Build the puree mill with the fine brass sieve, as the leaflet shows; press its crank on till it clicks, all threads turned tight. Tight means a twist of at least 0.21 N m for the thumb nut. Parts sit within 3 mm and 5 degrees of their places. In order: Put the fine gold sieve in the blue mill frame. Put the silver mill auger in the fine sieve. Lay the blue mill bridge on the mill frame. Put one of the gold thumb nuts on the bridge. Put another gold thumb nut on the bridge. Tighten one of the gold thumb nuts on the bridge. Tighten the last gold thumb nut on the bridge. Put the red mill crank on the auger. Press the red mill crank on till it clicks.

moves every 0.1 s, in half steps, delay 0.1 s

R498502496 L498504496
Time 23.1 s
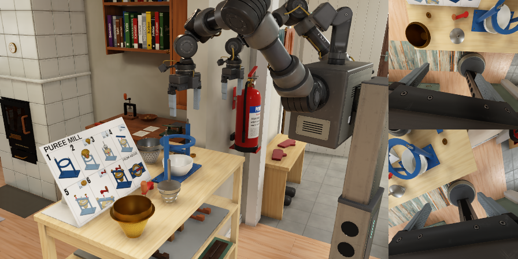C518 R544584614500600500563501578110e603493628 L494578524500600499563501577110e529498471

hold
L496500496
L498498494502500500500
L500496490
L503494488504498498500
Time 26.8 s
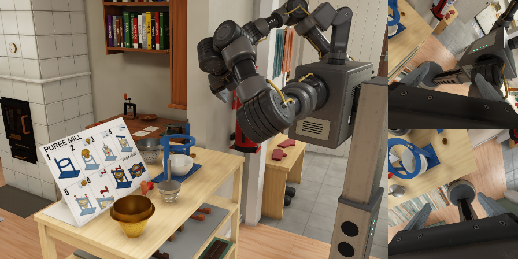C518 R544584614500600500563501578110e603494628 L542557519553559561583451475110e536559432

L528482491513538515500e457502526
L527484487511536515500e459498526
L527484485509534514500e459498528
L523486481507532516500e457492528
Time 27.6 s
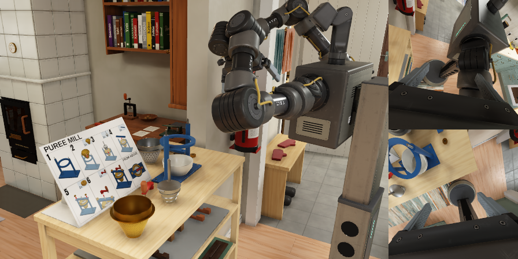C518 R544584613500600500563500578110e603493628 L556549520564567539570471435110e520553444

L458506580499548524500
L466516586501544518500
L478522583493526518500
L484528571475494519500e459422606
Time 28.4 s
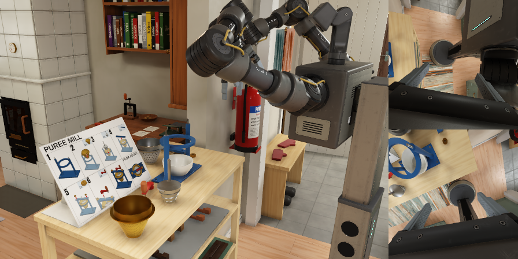C518 R544584614500600500563501578110e603494628 L551557547545589510575469441110e508522474

L478524533472452533500e522402583
L477522525476456531500e528408577
L475518519481458529500e534412574
L473514515485462527500e537418570
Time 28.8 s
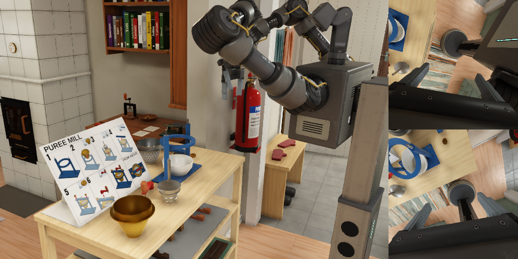C518 R544584614500600500563501578110e603494628 L548561553523597504593479471110e512509483

L473510513489464525500e537424566
L476508509491468524500e537432562
L478506505493472522500e537438560
L480504503495478518500e535446556
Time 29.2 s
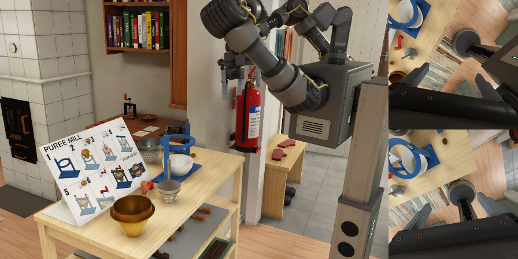C518 R544585614500600500563501578110e603494628 L544563556507600500599493493110e518500488

L482502501497484514500e531452552
L486502499498488510500e526458547
L490500498500492506500
L492500498500496504500
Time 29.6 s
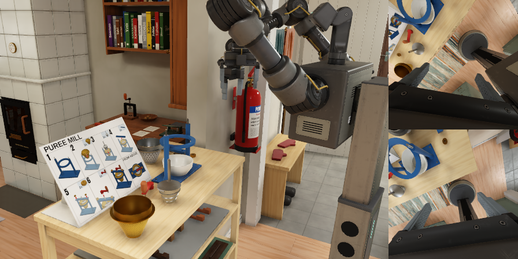C518 R544584614500600500563501578110e603493628 L542563556500600499600500502110e521496490

hold
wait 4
L494502496
L492502494
hold
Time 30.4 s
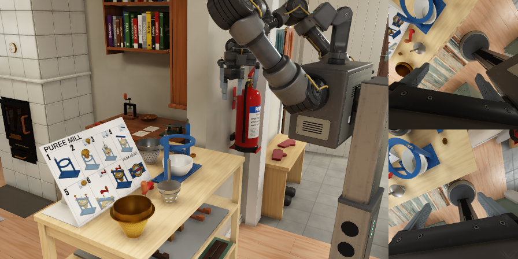C518 R544584614500600500563501578110e603493628 L542563556499600499600501502110e521496490

hold
hold
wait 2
Re516498549
Re511506559
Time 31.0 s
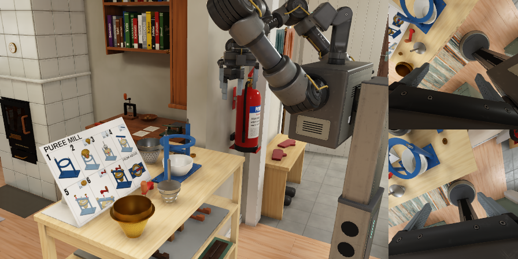C518 R544584614500600500563501578110e603494628 L541563556499600499600501502110e521496489

Re507510564
hold
hold
hold
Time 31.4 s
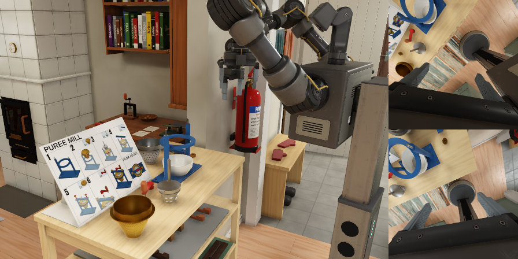C518 R543584614500600499563501578110e601496632 L541563556499600499600501502110e521496489

hold
B500500502
B500500514
B500500530
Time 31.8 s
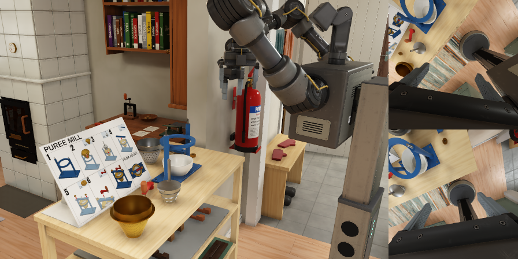C518 R543584613500600500563501578110e600496631 L541563556499600499600501503110e521496488

B500500540
R494500492 B500500537
L494502492 B500500521
hold
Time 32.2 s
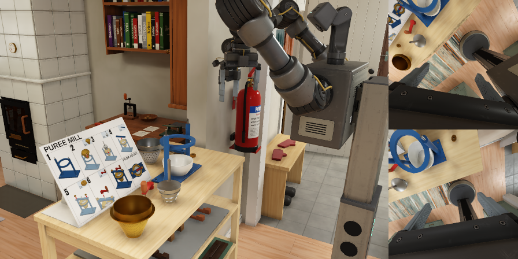C518 R538584603500600500555500584110e592496627 L541563545499600499599501513110e528496477

R500502508 L498500504
hold
hold
L494502494
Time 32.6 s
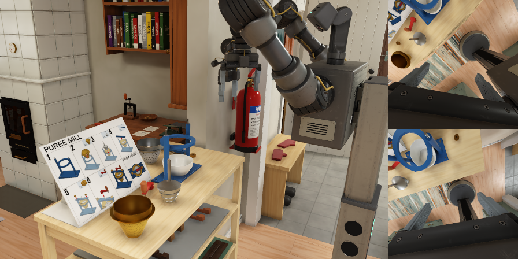C518 R538584604500600499555501584110e593496628 L542563546499600498599501513110e528496477

hold
hold
hold
hold
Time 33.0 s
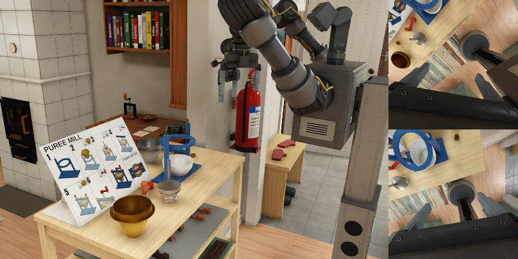C518 R538584603500600500555500584110e593496628 L541563545499600499599501513110e528496478

hold
hold
R507510512500504500500 L479520481500496500460
R520518537500508500500 L458538468500494500460e495500512
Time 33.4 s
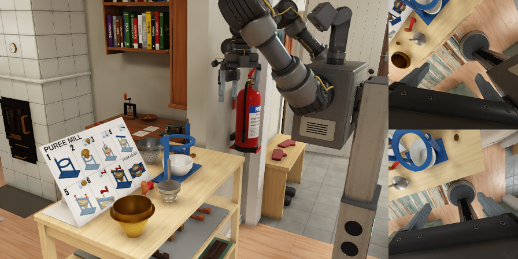C518 R538584604500600500555501584110e593496628 L541563546499600499599501513110e528497477

R533528566500514500500 L434558455500490500460e490512496
R540534582500516498500 L418566450502486500460e487520489
R546536590500518498500 L413572444502484500460e485522487
R546536588502518498500 L409576439502484500470e483526487
